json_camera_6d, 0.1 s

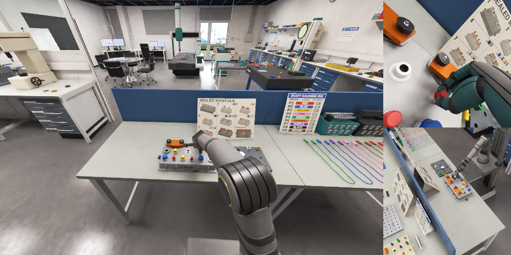R 54 134 751, 1 79 61, 22 -60 77, 6, tips 12 28 104, 20 46 105, 5 47 105. Base. Camera 639, 0 -81 -59
{"arm": {"position": [0.054, 0.134, 0.751], "rotation": [-0.976, -0.122, 0.179, 0.216, -0.595, 0.774], "gripper": 0.006, "thumb": [0.012, 0.028, 0.104], "index": [0.020, 0.046, 0.105], "middle": [0.005, 0.047, 0.105]}, "base": [0.000, 0.000, 0.000]}

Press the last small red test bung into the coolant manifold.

{"arm": {"position": [0.054, 0.134, 0.751], "rotation": [-0.976, -0.122, 0.179, 0.216, -0.594, 0.775], "gripper": 0.009, "thumb": [0.012, 0.027, 0.104], "index": [0.020, 0.048, 0.106], "middle": [0.005, 0.048, 0.105]}, "base": [0.000, 0.000, 0.000]}
